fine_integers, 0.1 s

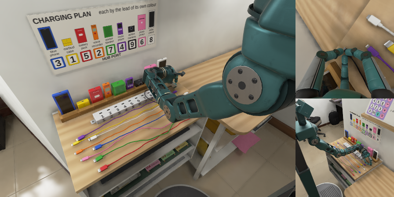R 565 -290 23, 7 -64 -77, -8 76 -64, 8, tips 0 -13 152, 9 5 150, -12 7 153. Base. Camera 10 283 592, 61 -42 -67, -55 -83 1
56496,-29050,2324,-1542,29160,-10634,844,0,-1284,15219,894,516,15045,-1246,719,15286,0,0,0

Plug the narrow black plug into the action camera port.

56554,-28953,2063,-1227,28956,-10508,1177,0,-1295,15219,1429,837,15394,-1124,707,15280,6,1,2
